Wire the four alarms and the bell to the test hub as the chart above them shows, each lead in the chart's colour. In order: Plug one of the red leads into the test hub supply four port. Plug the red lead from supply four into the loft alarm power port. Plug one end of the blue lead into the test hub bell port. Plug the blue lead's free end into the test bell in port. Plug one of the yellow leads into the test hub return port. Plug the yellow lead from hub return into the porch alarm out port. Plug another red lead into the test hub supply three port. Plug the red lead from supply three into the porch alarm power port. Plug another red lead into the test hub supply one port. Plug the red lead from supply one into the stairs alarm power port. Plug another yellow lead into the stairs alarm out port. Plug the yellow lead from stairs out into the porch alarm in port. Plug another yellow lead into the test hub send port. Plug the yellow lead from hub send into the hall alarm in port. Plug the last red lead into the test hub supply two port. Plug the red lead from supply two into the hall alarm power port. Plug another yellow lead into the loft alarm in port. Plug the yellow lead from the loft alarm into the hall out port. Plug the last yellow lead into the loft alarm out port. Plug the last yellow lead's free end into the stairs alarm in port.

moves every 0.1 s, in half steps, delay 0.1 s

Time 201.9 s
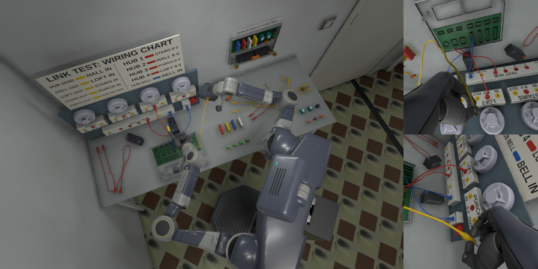C570 R498800408504599517403500526001t518534606i519556608m507545562r489542556l478542551e596776393 L454792353430501572480404482000t515461625i516444626m506455563r490457556l478459552e460762246

R440480419496484495500 L461494403501494502500
R436490414495482493500 L461496402
R435490413496482495500e417476509 L461496402500496500500
R435492413494480496500e419478504 L462498401500494500500
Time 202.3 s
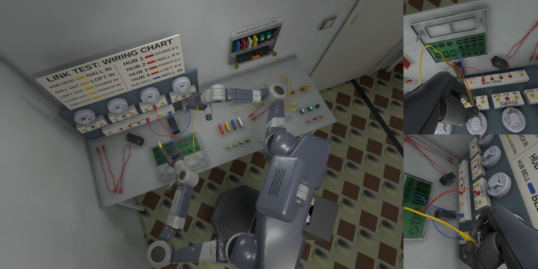C570 R482796388507599514401505512001t518534606i519556608m507545562r489542556l478542551e576770398 L444791329427501569481404481000t515461625i516444626m506455563r490457556l478459552e458761218

R437492414494480496500e412480498 L463496403500494500500
R437494414496482495500e410486492 L463496403500494500500
R436492414496482495500e407484485 L461496403501494502500
R436492414496482495500e409482480 L463496403
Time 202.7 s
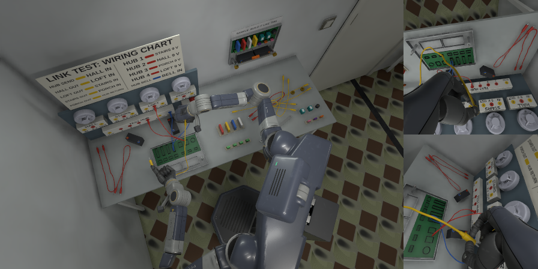C570 R468794369509599511400509497001t518534606i519556608m507545562r489542556l478542551e556766396 L435791308424500566482404480000t515461625i516444626m506455563r490457556l478459552e465759196

R436492414494480496500e410484473 L463496403498496501500
R436492414494480496500e412486466 L464496405498494501500
R438492415494482496500e413482459 L464496411500494500500
R438492415496482495500 L471496427
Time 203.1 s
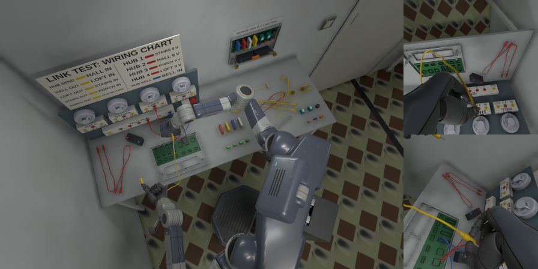C570 R453793350512599508402513482001t518534606i519556608m507545562r489542556l478542551e537762389 L426790287422501563483404480000t515461625i516444626m506455563r490457556l478459552e477754177

R436492416496482495500 L481496449501498502500
R438492420494482496500 L490498472
R441492423495482498500 L498500490500498500500
R453494435495486498500e446486445
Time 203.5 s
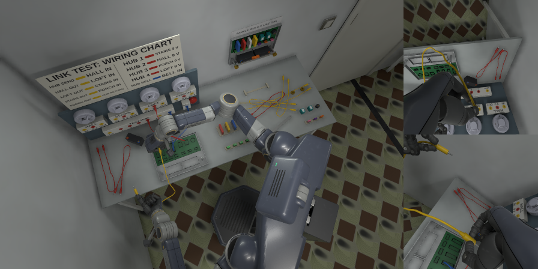C570 R439791332515599507407517468001t518534606i519556608m507545562r489542556l478542551e519759375 L423790279421500562484404479000t515461625i516444626m506455563r490457556l478459552e482751172

R468496455497490499500
R484496477
R497496493498498501500
hold
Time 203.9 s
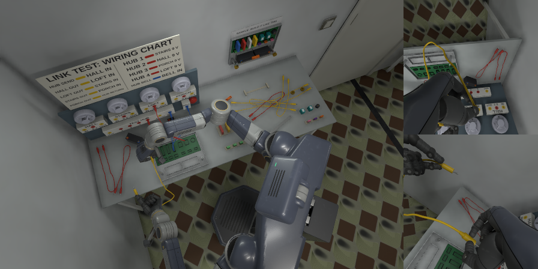C570 R433791325516599507408517464001t518534606i519556608m507545562r489542556l478542551e514757370 L423790279421500562483404479000t515461625i516444626m506455563r490457556l478459552e482751172

hold
hold
hold
R504500500 L503498501
R506500504 L504498505
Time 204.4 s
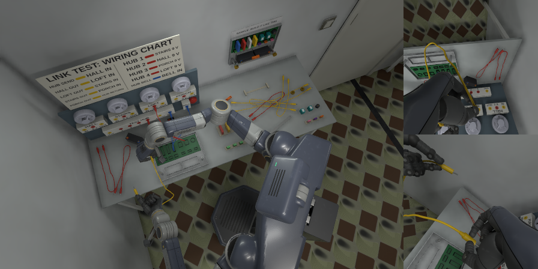C570 R434791325516599506409517463001t518534606i519556608m507545562r489542556l478542551e514758370 L423790279421500562483404479000t515461625i516444626m506455563r490457556l478459552e482752172

hold
R505500502
hold
hold
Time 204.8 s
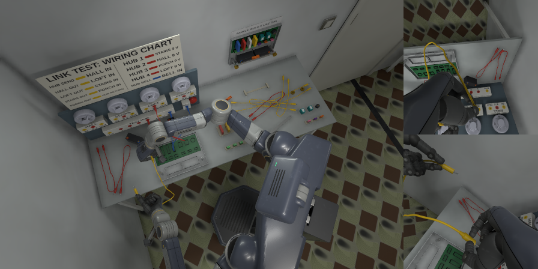C570 R434791325516599506409517463001t518534606i519556608m507545562r489542556l478542551e515758370 L423790280421500562484404479000t515461625i516444626m506455563r490457556l478459552e481752173

R503498501
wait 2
Rt501514492i503487493r500501500 B500501496
B501503488
B503505477
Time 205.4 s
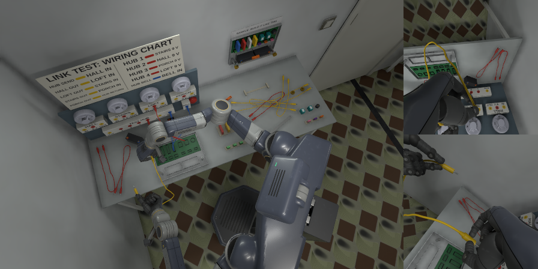C570 R434791326516599506408517464001t518534606i519556608m507545562r489543556l478542550e515758370 L424790280422500562483404479000t515461625i516444626m506455563r490457556l478459552e481752173

B504508466
B504510456
B505512447
B507514440
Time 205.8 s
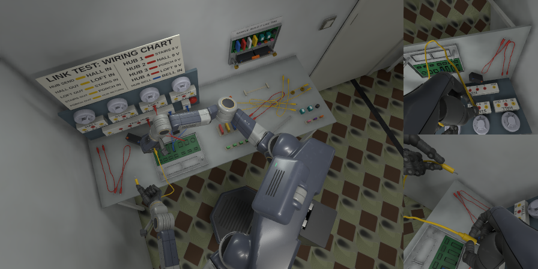C570 R438791337516599504405517473000t517535606i518555609m507545562r490543556l478542550e523758373 L423790293428500569481404481000t515461625i516444626m506455563r490457556l478459552e469752180

B507515434
B508516429
B508517425
B509517423
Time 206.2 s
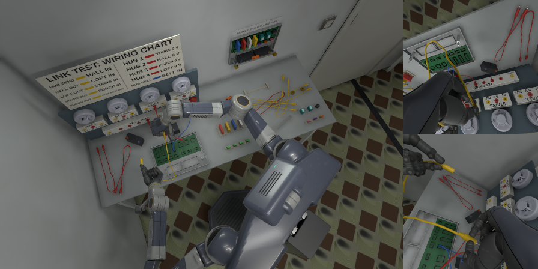C570 R449791358517599501402517492000t517535606i518555609m507545562r490543556l478542550e539758376 L425790317443500582478404485000t515461625i516444626m506455563r490457556l478459552e448752198

B509517422
B508517424
B508516427
B508515432
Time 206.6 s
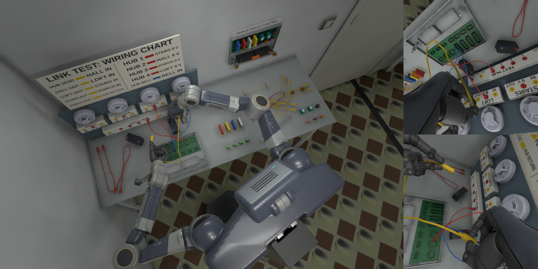C570 R469791381517599496403517519000t517535606i518555609m507545562r490543556l478542550e563758375 L436790349467500594475404491000t515461625i516444626m506455563r490457556l478459552e425752230

B507514438
B505513445
B504511454
B504508464
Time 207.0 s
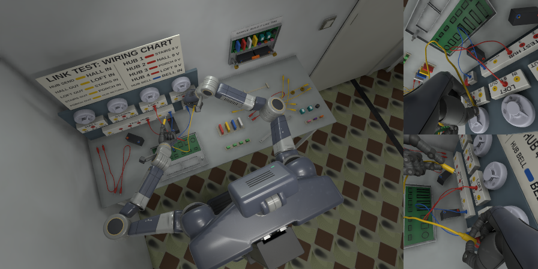C570 R487791394515599493408517536000t517535606i518555609m507545562r490543556l478542550e577758371 L448790368485500599474404496000t515461625i516444626m506455563r490457556l478459552e416752252

B503506474
B502503484
hold
Ri503487491
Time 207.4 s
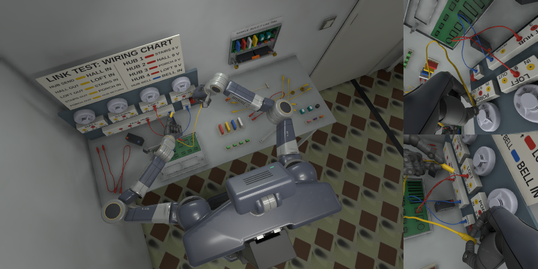C570 R494791398515599492411517542000t517535606i518555609m507545562r490543556l478542550e581758369 L453790375492500600473404498000t515461625i516444626m506455563r490457556l478459552e414752260

hold
hold
hold
hold
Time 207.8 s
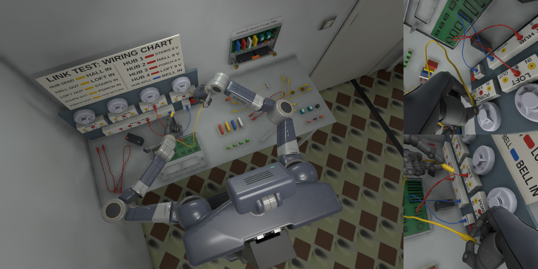C570 R494791398515599492411517542000t517535606i519555609m507545562r490543556l478542550e581758369 L453790375492500600473404498000t515461625i516444626m506455563r490457556l478459552e414752259

hold
hold
hold
hold
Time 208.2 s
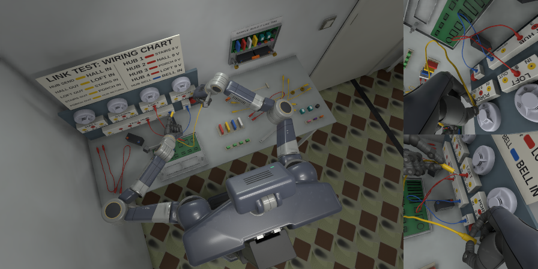C570 R494791398515599492411517542000t517535606i519555609m507545562r490543556l478542550e581758369 L453790375492500600473404498000t515461625i516444626m506455563r490457556l478459552e414752259

hold
R497514497500496500500 L499512497499496491500
R489532494500492500500 L496526499499490480500
R481558489500486500500 L490548498500480466500
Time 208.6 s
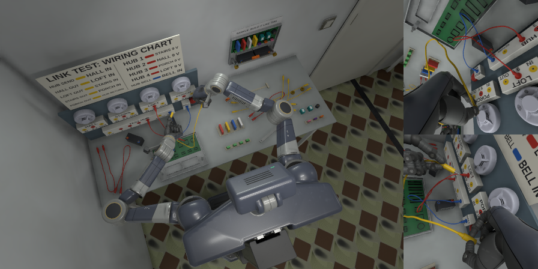C570 R492795398515599493410517540000t517535606i519555609m507545562r490543556l478542550e580760369 L452793375488501599467406497000t515461625i516444626m506455563r490457556l478459552e414755259

R473580486500478500500t501512493 L484566496498474453500
R467594484500476500500e474544491 L482576496499470444500
R466596481500474500500 L482580498500470442500
R468594482502474501500 L482580498498470442500
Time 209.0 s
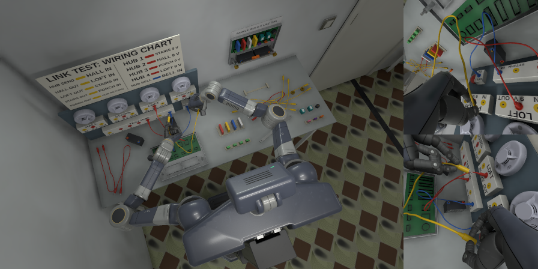C570 R485814395517598495404518523000t517535606i519555609m507545562r490543556l478542550e574770367 L447810375469511595434426487000t515461625i516444626m506455563r490457556l478459552e417776254

R471586485502478501500 L480578497497468444500
R481564489500484500500 L480578497497468444500
R488540491499490502500 L480576501498472446500
R496518494 L480570510499478455500
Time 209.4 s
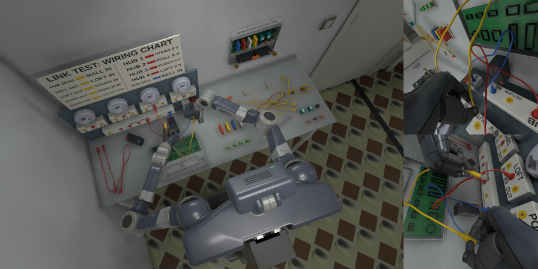C570 R480829392518598498402518510000t517535606i519555609m507545562r490543556l478542550e568777364 L442828374457530585413460470000t515461625i516445626m506455563r490457556l478459552e423791250

R501504498502498501500 L482562521499482468500e506516525
L483554536498490482500e498504546
L483548547e503508556
L482544549e520534550
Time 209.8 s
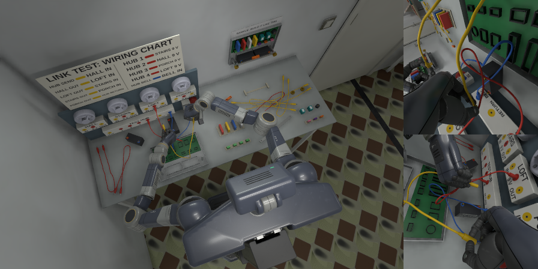C570 R480830393517598499402517509000t517535606i519555609m507545562r490543556l478542550e568777364 L437841382455538581411474463000t515461625i516445626m506455563r490457556l478459552e424793258

L486542544e532548541
L491530531
L496518518
L500508506
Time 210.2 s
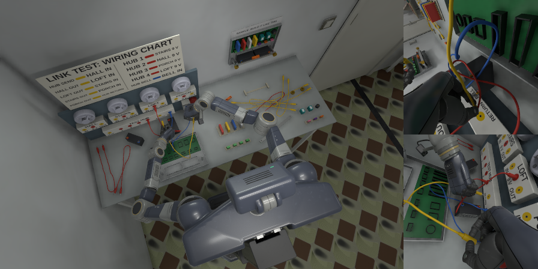C570 R480830393517598499402517509000t517535606i519555609m507545562r490543556l478542550e568777364 L434849390455538581411474463000t514461625i516445626m506455563r490457556l478459552e429801265

hold
hold
hold
L501498504502500501500
L497498508504500501500
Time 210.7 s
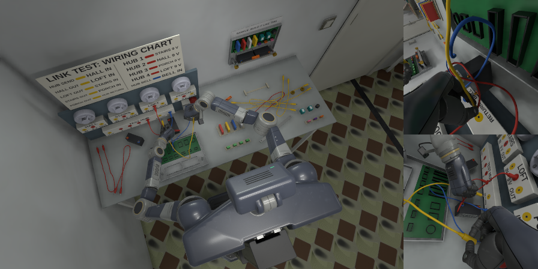C570 R480830392517598499402517509000t517535606i519555609m507545562r490543556l478542550e568777364 L434849390455537581411474463000t514461625i516445626m506455563r490457556l478459552e430802265

L496498511506500502500
L495498515505498504500
L496498516
L496498511502500501500
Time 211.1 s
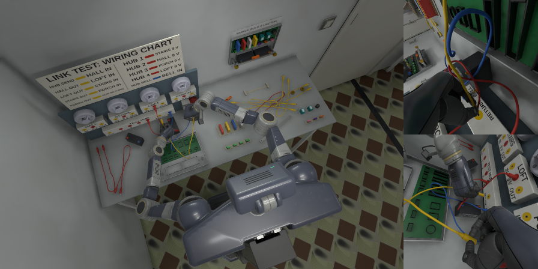C570 R480830392517598499402517509000t517535606i519555609m507545562r490543556l478542550e568777364 L432849393454534582412473461000t514461625i516445626m506455563r490457556l478459552e433804268

L498498510
L499498508502500501500
L500498506
L501498504
